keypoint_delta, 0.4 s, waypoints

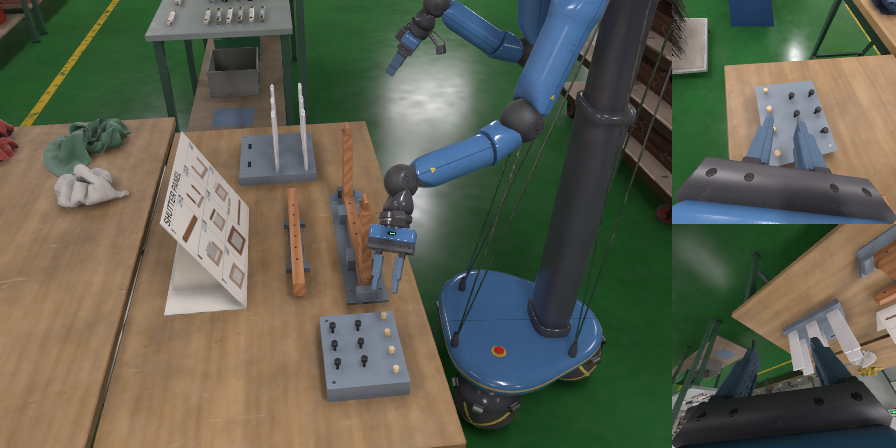R 165 666 1728, -47 86 18, -36 0 -93, 72. L 85 823 914, -18 71 -68, -97 -1 25, 30. Base. Camera 982, -1 59 81, 100 2 0

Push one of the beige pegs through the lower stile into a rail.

R499500499 L500564521504500498504500499 B500500500
